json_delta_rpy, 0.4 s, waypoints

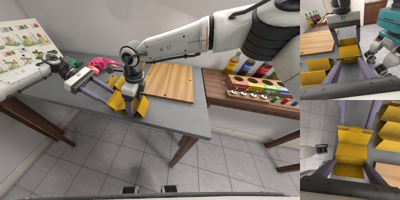R 466 70 13, 3 10 -99, 96 -26 0, 99. L 497 191 48, -21 -79 -58, -97 26 0, 62. Base. Head -1 47. Camera 148 -2 399, 68 -1 -74, -2 -100 0

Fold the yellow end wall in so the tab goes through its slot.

{"right": {"position": {"x": -0.9, "y": 0.0, "z": -6.5}, "rotation": {"roll": 0.2, "pitch": 0.1, "yaw": 0.5}, "grip": 0.72}, "left": {"position": {"x": -1.4, "y": -7.4, "z": 2.4}, "rotation": {"roll": -0.2, "pitch": 0.1, "yaw": -0.1}}, "head": {"pan": 0.1, "tilt": 0.0}}
